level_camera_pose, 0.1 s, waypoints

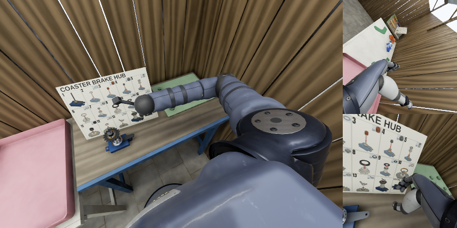R -146 532 379, -23 97 -3, 4 4 100, 35, tips 15 22 124, 24 72 125, 6 72 125, -10 40 66, -21 39 60. L -610 180 7, -60 -7 80, 75 -40 53, 96, tips 15 12 123, 21 -106 124, 4 -106 125, -13 -107 122, -28 -104 102. Base. Head -36 55. Camera 1519, 0 82 58, 100 0 0
R464633345477597497504504600035t500500500i500500500m500500500r500500500l500500500 L348545252440493580575460553096t500500500i500500500m500500500r500500500l500500500 B500500500 E500500

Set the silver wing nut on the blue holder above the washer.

R476635352480598498519506598024t501510498i500494499m500494498r500500498l500500498 L347545252 E501500
